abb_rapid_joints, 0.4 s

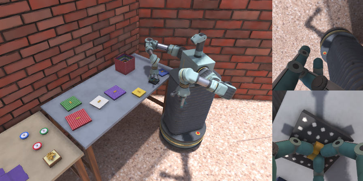R joints 100 46 -106 136 -120 95 -66, 349 -185 835, 0 0 -100, 61 -79 0, 12, tips 0 -16 131, 10 8 131, -10 8 131. L joints 143 64 -117 97 -119 139 -68, 402 422 1085, 0 0 -100, 69 -72 0, 32, tips 0 -34 130, 16 -14 157, -15 -7 155. Torso joints 259. Base. Camera 945 1176 1936, -22 -73 -64, -96 29 -1
T_ROB_R: MoveAbsJ [100.4,45.8,-105.8,136.1,-119.6,94.6,-66.5], vmax, fine, tool0;
T_ROB_R: g_MoveTo 12.0;
T_ROB_R: Set_thumb [0.0,-16.2,131.2];
T_ROB_R: Set_index [10.1,8.0,131.0];
T_ROB_R: Set_middle [-10.2,8.0,131.0];
T_ROB_L: MoveAbsJ [142.8,63.9,-117.1,96.7,-119.2,139.2,-68.0], vmax, fine, tool0;
T_ROB_L: g_MoveTo 31.9;
T_ROB_L: Set_thumb [0.0,-33.6,130.0];
T_ROB_L: Set_index [16.4,-14.4,156.6];
T_ROB_L: Set_middle [-14.7,-7.4,155.4];
Set_torso [259.2];
Set_base [0.0,0.0,0.0];

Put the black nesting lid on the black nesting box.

T_ROB_R: MoveAbsJ [107.4,49.0,-102.6,133.4,-111.9,99.6,-70.2], vmax, fine, tool0;
T_ROB_R: g_MoveTo 0.0;
T_ROB_R: Set_thumb [0.0,-12.2,129.5];
T_ROB_R: Set_index [7.3,2.3,128.5];
T_ROB_R: Set_middle [-7.4,2.3,128.6];
T_ROB_L: MoveAbsJ [142.9,64.0,-117.1,96.8,-119.2,139.2,-68.0], vmax, fine, tool0;
T_ROB_L: g_MoveTo 32.4;
T_ROB_L: Set_thumb [0.0,-33.3,130.1];
T_ROB_L: Set_index [16.5,-14.4,156.8];
T_ROB_L: Set_middle [-15.0,-7.8,155.3];
Set_base [-0.1,0.0,0.0];
